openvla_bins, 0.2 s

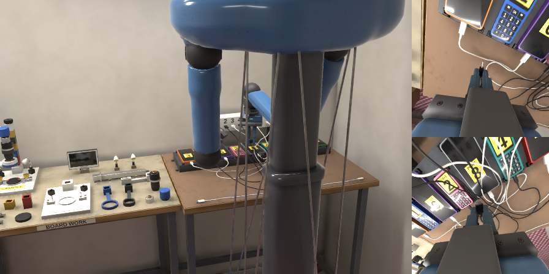R 203 14 1928, 3 94 34, 98 3 -17, 15. L 20 94 1828, 3 94 33, 89 -17 42, 8. Base. Camera 1608, -3 -94 -34

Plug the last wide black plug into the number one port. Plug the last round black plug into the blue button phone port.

96 117 137 126 106 122 0 129 130 146 129 154 138 0 128 128 128
